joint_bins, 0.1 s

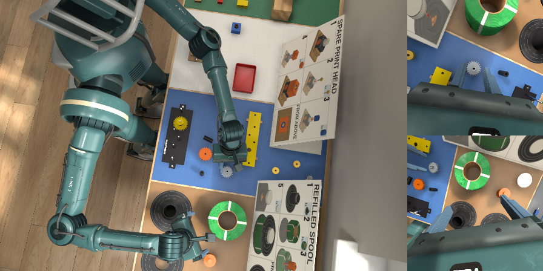R joints -29 72 40 106 86 -85 155, 378 -489 172, 29 17 -94, 50 -86 0, 110. L joints 63 -21 -75 51 -119 66 -12, 447 -263 72, 8 -43 -90, -98 -19 1, 37. Torso joints 372. Base. Camera 382 -445 1368, -3 22 -98, 99 16 1

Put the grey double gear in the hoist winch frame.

128 128 128 128 128 128 128 255 126 126 127 123 128 124 125 87 128 128 128 128
